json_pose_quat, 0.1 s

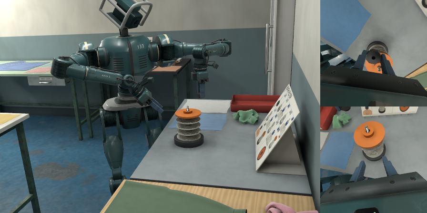R 365 81 190, 15 69 -71, 98 -22 0, 50. L 355 299 231, 0 0 -100, 99 -10 0, 40. Base. Camera 1885 -316 712, -92 24 -31, 27 96 -6
{"right": {"position": [0.365, 0.081, 0.190], "rotation": [0.239, -0.721, -0.578, -0.298], "gripper": 0.050}, "left": {"position": [0.355, 0.299, 0.231], "rotation": [0.001, 0.742, 0.670, -0.001], "gripper": 0.040}, "base": [0.000, 0.000, 0.000]}

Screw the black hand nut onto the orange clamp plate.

{"left": {"position": [0.368, 0.260, 0.234], "rotation": [0.006, 0.708, 0.706, -0.001], "gripper": 0.030}}
